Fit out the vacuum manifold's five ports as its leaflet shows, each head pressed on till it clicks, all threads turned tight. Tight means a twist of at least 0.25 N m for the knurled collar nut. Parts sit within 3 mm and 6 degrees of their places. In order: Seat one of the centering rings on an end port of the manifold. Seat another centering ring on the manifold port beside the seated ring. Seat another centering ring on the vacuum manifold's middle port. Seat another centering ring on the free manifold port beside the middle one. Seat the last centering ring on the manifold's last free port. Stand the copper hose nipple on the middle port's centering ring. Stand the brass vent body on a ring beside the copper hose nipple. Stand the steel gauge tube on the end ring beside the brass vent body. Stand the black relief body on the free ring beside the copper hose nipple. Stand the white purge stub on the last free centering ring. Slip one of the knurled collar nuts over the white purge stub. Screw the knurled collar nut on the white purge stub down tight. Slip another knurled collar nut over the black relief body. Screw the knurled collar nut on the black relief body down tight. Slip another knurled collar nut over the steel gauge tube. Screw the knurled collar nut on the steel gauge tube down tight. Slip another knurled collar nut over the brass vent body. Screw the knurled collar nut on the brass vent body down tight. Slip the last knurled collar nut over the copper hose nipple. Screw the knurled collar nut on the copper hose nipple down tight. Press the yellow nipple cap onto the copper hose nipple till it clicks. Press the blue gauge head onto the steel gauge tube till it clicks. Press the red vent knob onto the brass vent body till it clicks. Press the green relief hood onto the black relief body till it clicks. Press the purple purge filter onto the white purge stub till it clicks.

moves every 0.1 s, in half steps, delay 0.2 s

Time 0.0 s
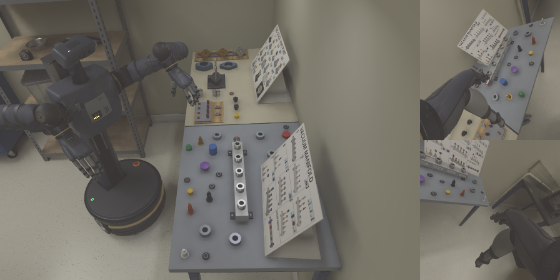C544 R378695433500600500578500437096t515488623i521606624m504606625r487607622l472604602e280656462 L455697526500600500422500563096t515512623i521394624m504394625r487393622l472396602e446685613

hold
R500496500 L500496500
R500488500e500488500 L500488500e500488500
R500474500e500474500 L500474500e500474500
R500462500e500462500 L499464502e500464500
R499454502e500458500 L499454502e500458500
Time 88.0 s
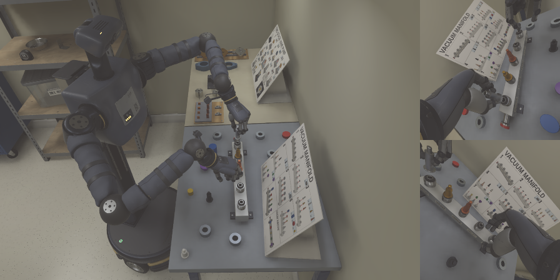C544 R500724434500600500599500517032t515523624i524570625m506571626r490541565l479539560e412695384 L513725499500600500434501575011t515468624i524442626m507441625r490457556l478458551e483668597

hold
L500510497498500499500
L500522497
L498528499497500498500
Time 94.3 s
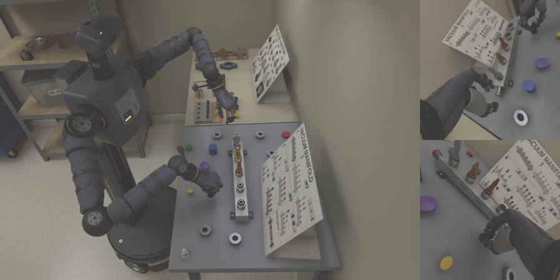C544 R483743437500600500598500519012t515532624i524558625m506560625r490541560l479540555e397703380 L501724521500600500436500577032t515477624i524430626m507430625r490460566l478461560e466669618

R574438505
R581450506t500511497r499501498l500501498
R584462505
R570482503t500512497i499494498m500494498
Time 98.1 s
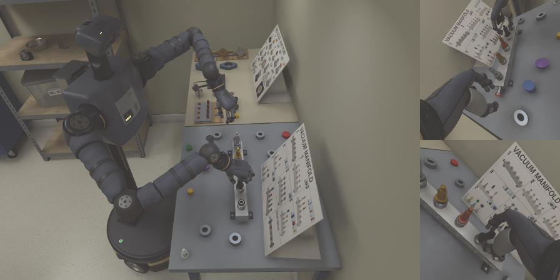C544 R512734439503600499598497519032t515523624i523571626m507570625r490541565l478539559e420699391 L501724521500600500436500577032t515477624i524430626m507430625r490460566l478461560e466669618

R470442467
R452462447502500501500
R440486430
R435504424500500503500
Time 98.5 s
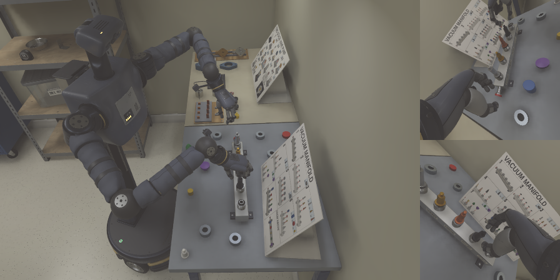C544 R509723436503600499598497519032t515523624i523571626m507570625r490541566l479540559e418695388 L501724522500600500436500577032t515477624i524430626m507430625r490460566l478461560e466669618

R432512424
R434516425e412488461
R435518426
R435520426
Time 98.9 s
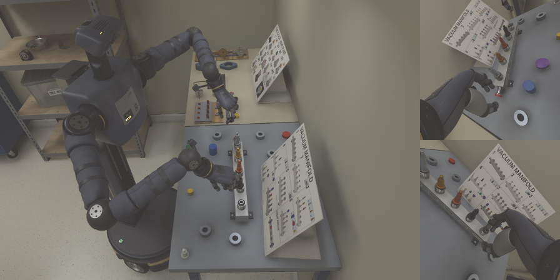C544 R495722420502600500598498519032t515523624i523571626m507570625r490541566l479540559e401694378 L501724521500600500436500577032t515477624i524430626m507430625r490460566l478461560e466669618

R435524426
R437528428500500503500
R438532429
R438536429
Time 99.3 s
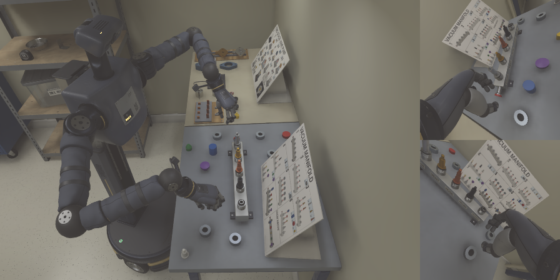C544 R480727404502600500598498519032t515523624i523571626m507570625r490541566l479540559e381690372 L501724521500600500436500577032t515477624i524430626m507430625r490460566l478461560e466669618

R439540432
R442546437
R449552442
R462550457500500503500
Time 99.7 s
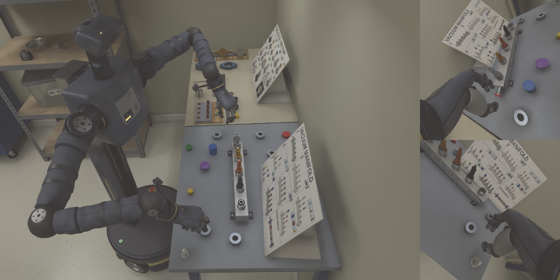C544 R467734388501600500598499519032t515523624i523571626m507570625r490541566l479540559e364686371 L501724521500600500436500577032t515477624i524430626m507430625r490460566l478461560e466669618

R478540473
R491524488
R497508498
hold
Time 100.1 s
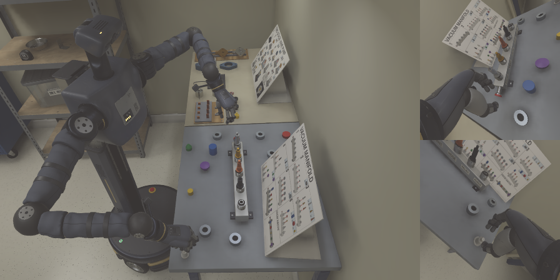C544 R458745379500600500598500519032t515523624i523571626m507570625r490541566l479540559e357683371 L501724521500600500436500577032t515477624i524430626m507430625r490460566l478461560e466669618

hold
R500514500
R500530500
R500540500
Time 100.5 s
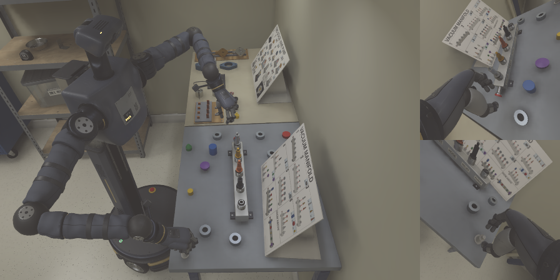C544 R458746378500600500598500519032t515523624i523571626m507570625r490541566l479540559e357683371 L501724521500600500436500577032t515477624i524430626m507430625r490460566l478461560e466669618

R500538500
R500530500
R500520500498500499500
hold
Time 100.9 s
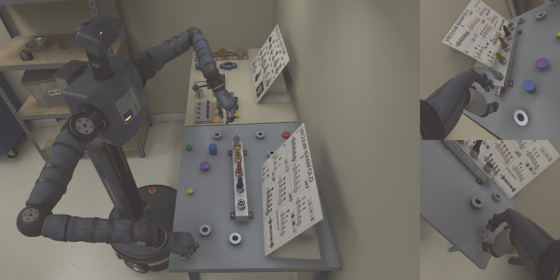C544 R458754378500600500598500519032t515523624i523571626m507570625r490541566l479540559e358686371 L501724521500600500436500577032t515477624i524430626m507430625r490460566l478461560e466669618

hold
R500500500
hold
Rt500504500i500495500m500496500
Ri500494500m500495500
Rt500504500i500494500m500495500
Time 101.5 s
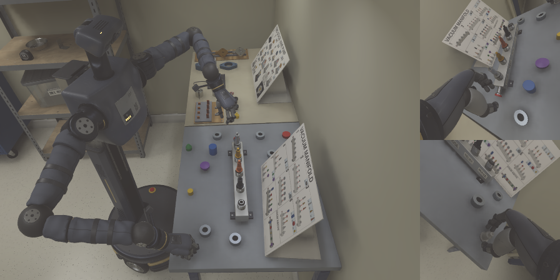C544 R458756378500600500598500519032t515523624i523571626m507570625r490541566l479540559e358687372 L501724521500600500436500577032t515477624i524430626m507430625r490460566l478461560e466669618

Rt500504500i500494499m500495500
Ri500494500m500495500
Rt500503500i500495500m500495500
Rt500504500i500495500m500495500
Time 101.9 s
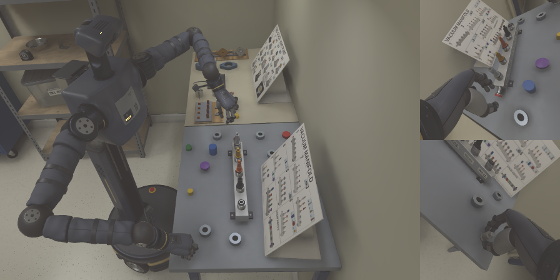C544 R458756378500600500598500519021t515528624i523563626m507564625r490541566l479540559e358687372 L501724521500600500436500577032t515477624i524430626m507430625r490460566l478461560e466669618

Rt500499500i500494500m500495500
Rt500503499i500498499m500498499
Rt501511497i499496498m499497498r500500498l500500498
Rt502519494i499495497m499495496r500500497
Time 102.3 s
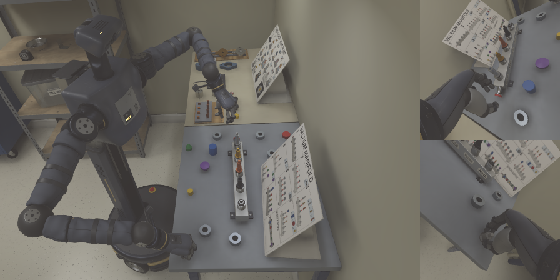C544 R458756378500600500598500519014t515529625i524558626m507559626r490541566l479540559e358687372 L501724521500600500436500577032t515477624i524430626m507430625r490460566l478461560e466669618

Ri499493497m499494496l501500497
R500496500t501516495i498491497m500492497r500500497
R503482502r500500497l501501498
R508462506l500500498
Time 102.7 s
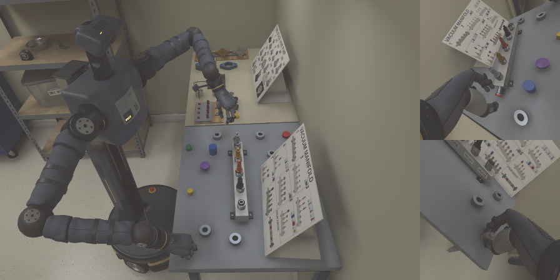C544 R458756378500600500598500519011t516532624i524558625m506559625r490541563l479540557e358687372 L501724521500600500436500577032t515477624i524430626m507430625r490460566l478461560e466669618

R524442518r500500497l500500498
R542430534
R558432546r500501497l500501498e551508496
R570440553
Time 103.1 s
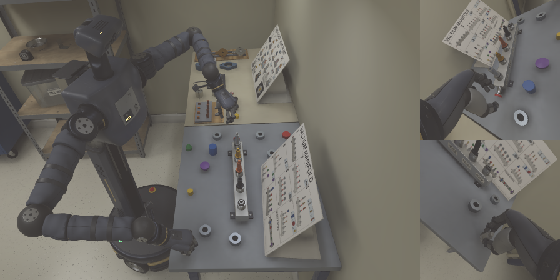C544 R460748380500600500598500519011t516532624i524558625m506559625r490540560l479540554e359686371 L501724521500600500436500577032t515477624i524430626m507430625r490460566l478461560e466669618

R577448558
R580456560r499501498l500501498
R582462561
R582468564
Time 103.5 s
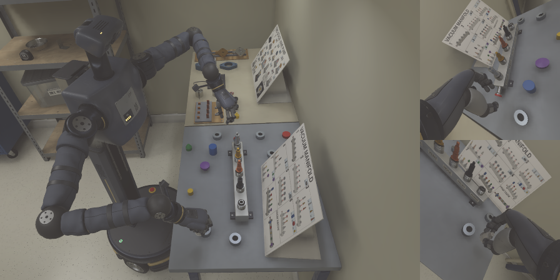C544 R475735391500600500598500519011t516532624i524558625m506559625r490541558l479541552e373689371 L501724521500600500436500577032t515477624i524430626m507430625r490460566l478461560e466669618

R584474565
R584478565
R582486564
R578494559
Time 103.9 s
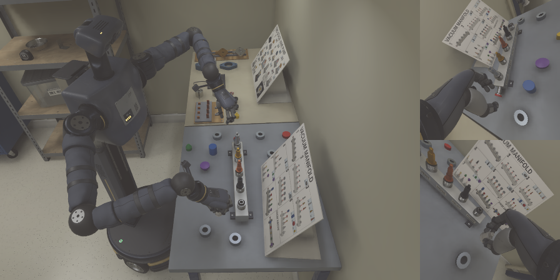C544 R493728405500600500598500519011t516532624i524558625m506559625r490542556l478542551e395693376 L501724521500600500436500577032t515477624i524430626m507430625r490460566l478461560e466669618

R561508546
R538516529e536502522
R516512515
hold
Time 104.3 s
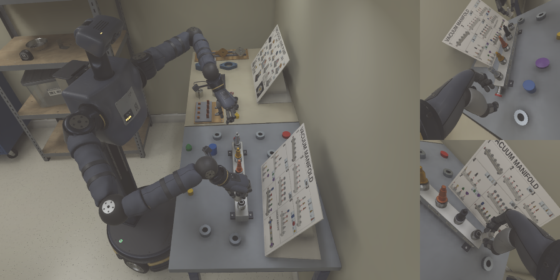C544 R510727417499600500598501519011t516532624i524558625m506559625r490542556l478542551e413695384 L501724522500600500436500577032t515477624i524430626m507430625r490460566l478461560e466669618

hold
hold
R500514497500500497500
R498526496501500496500
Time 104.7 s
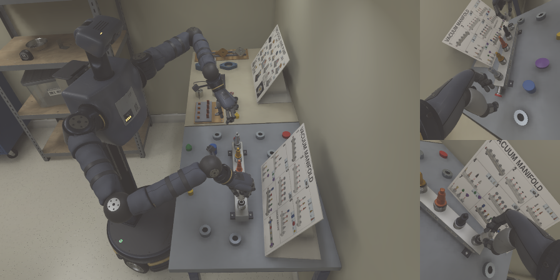C544 R512728419500600500598500519011t516532624i524558625m506559625r490542556l478542551e415695386 L501724521500600500436500577032t515477624i524430626m507430625r490460566l478461560e466670618

R497530498501500496500
R498526499501500496500
R500522500
R500514500
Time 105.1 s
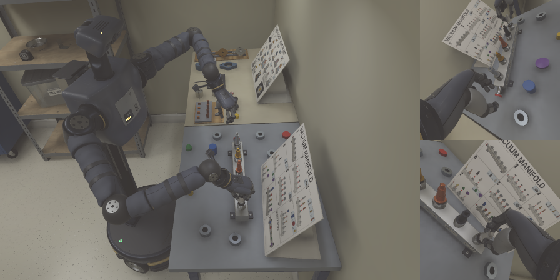C544 R512733419503600500598498519011t516532624i524558625m506559625r490542556l478542551e413697385 L501724521500600500436500577032t515477624i524430626m507430625r490460566l478461560e466670618

R499508502
hold
hold
Rt500511497i499493498m500494497r500501500
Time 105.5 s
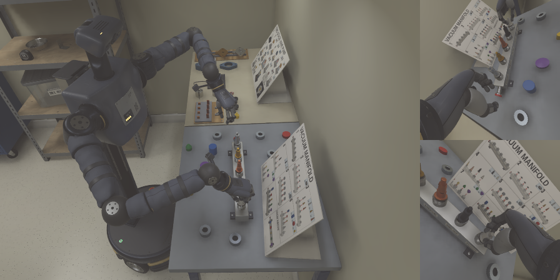C544 R512736419504600500598496519011t516532624i524558625m506559625r490542556l478542551e412699385 L501724522500600500436500577032t515477624i524430626m507430625r490460566l478461560e466670618

Rt500504499i500498499m500498499
Rt500499500i500501500m500501500r500499500
Rt500498500i500502500m500502500r500499500
Rt500497500i499503500m500503500
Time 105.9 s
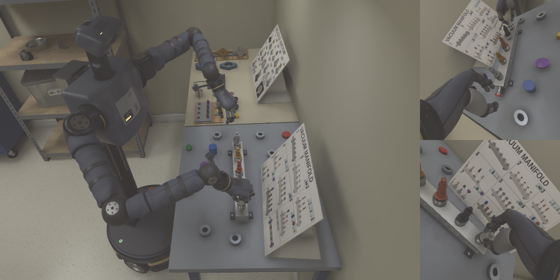C544 R512736419504600500598496519012t515532624i524558626m506559625r490542556l478542551e412699385 L501724522500600500436500577032t515477624i524430626m507430625r490460566l478461560e466670618

R500500500t500496500i499504500m500504500
Rt500488501i500515500m500514500r500499502l501498502
Rt500481501i500521500m500520500r500499506l501498505
Rt500485500i500518500m500517500r500499505l500499504
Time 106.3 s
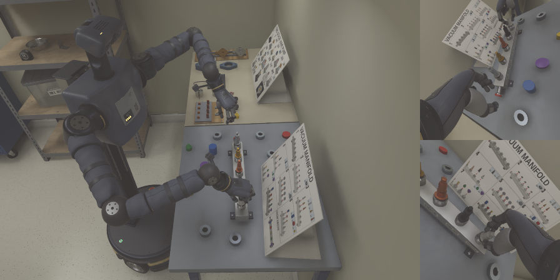C544 R512736419503600500598497519019t515528624i523562626m506563625r490541556l478542551e412699385 L501724521500600500436500577032t515477624i524430626m507430625r490460566l478461560e466670618

Rl500499503
Rr500500502l500500503
Rr500500502
Rr500500502l500500503
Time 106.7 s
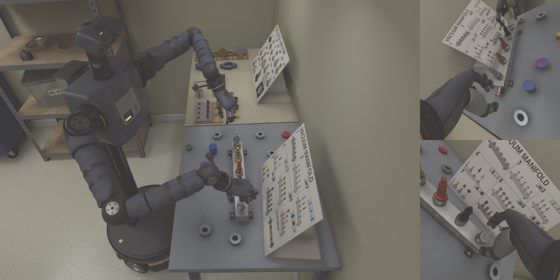C544 R512736419503600500598497519057t515511624i523583626m506583625r490540561l478540555e412699385 L501724521500600500436500577032t515477624i524430626m507430625r490460566l478461560e466670618

Rr500500502
Rr500500502
Rr500500502l501500501
hold
hold
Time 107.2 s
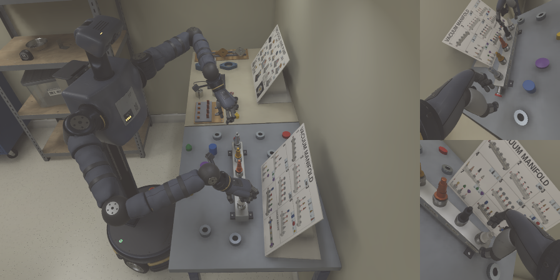C544 R512736419504600500598497519058t515510624i523583626m506584625r490540565l479539559e412699386 L501724521500600500436500577032t515477624i524430626m507430625r490460566l478461560e466670618

R500496500
R500478500
R498458496
R494450478
R490456457499500502500
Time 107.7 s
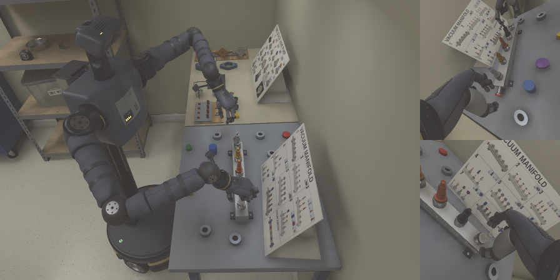C544 R512733419503600500598497519058t515510624i523583626m506584625r490540566l479539560e412698385 L501724521500600500436500577032t515477624i524430626m507430625r490460566l478461560e466670618

R482492437500500503500
R479528424
R480552423
R483564430500500503500
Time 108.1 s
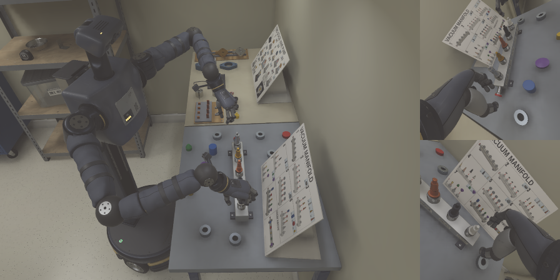C544 R509728408502600500598498519058t515510624i523583626m506584625r490540566l479539560e410694382 L501724522500600500436500577032t515477624i524430626m507430625r490460566l478461560e466670618

R484572441e476514495
R488572453
R491562468499500502500
R494548481
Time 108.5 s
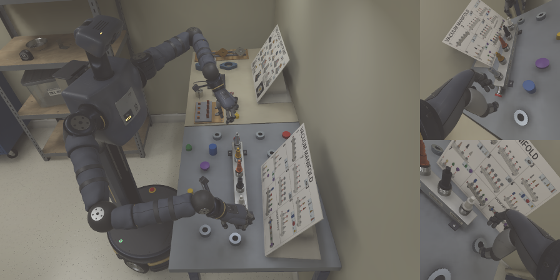C544 R505742394501600500598499519058t515510624i523583626m506584625r490540566l479539560e403698380 L501724521500600500436500577032t515477624i524430626m507430625r490460566l478461560e466669618

R499526492
hold
hold
hold
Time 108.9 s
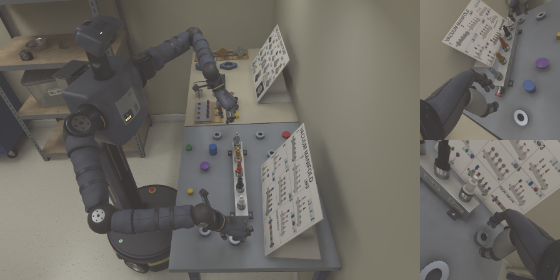C544 R504751390500600500598500519058t515510624i523583626m506584625r490540566l479539560e401701381 L501724521500600500436500577032t515477624i524430626m507430625r490460566l478461560e466669618

hold
R499510502
R499522502
R500526500
R502524501
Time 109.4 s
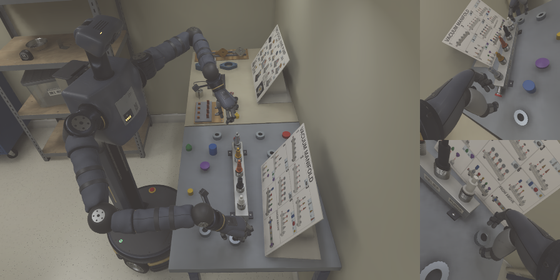C544 R504752390500600500598500519058t515510624i523583626m506584625r490540566l479539560e401701381 L501724521500600500436500577032t515477624i524430626m507430625r490460566l478461560e466669618

R500520500
R500512500
R500504500
hold
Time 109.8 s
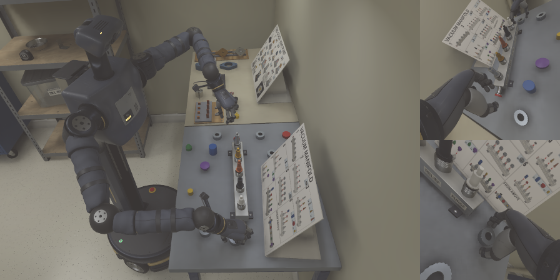C544 R504757390500600500598500519058t515510624i523583626m506584625r490540566l479539560e402704382 L501724521500600500436500577032t515477624i524430626m507430625r490460566l478461560e466669618

hold
Rt500505500i500497500m500496500
Rt500506500i500496500m500495500
Ri500496500m500495500
Rt500504500i500495500m500495500
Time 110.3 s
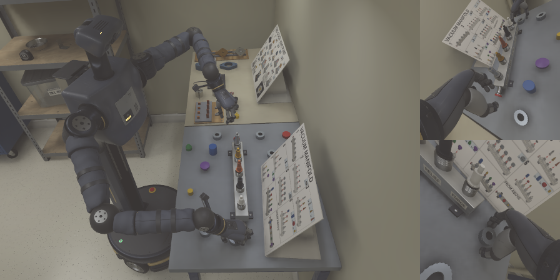C544 R504758390500600500598500519057t515511624i523583626m506583625r490540566l479539560e402704382 L501724521500600500436500577032t515477624i524430626m507430625r490460566l478461560e466669618

Rt500504500i500495500m500495500
Ri500494500m500495500
Rt500503500i500494500m500495500
Rt500499500i500494500m500499500
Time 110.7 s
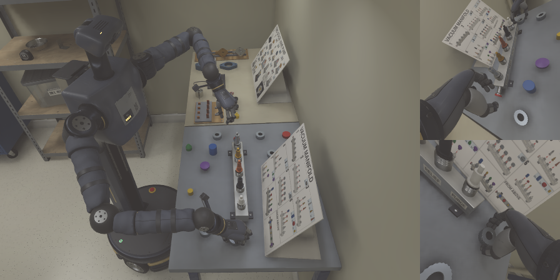C544 R504758390500600500598500519044t515517624i523577626m506576625r490540566l479539560e402704382 L501724521500600500436500577032t515477624i524430626m507430625r490460566l478461560e466669618

Rt500501500i500498499m500499499
Rt500508499i500497499m500496499r500500499l500500499
Rt501516497i500495498m500493498r500500497l500500497
Rt501519497i499492499m500492498
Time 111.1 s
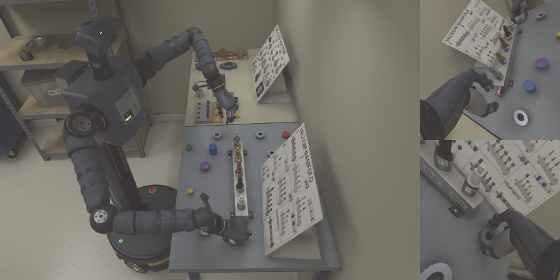C544 R504758390500600500598500519041t515516624i524572626m506574625r490540566l479539560e402704382 L501724521500600500436500577032t515477624i524430626m507430625r490460566l478461560e466669618

R500498500r500500497l501500497
R499482502500502500500i499491498m500491497r500500497l501501498
R500462503l501501498
R503436512500506500500r500500497l500500498
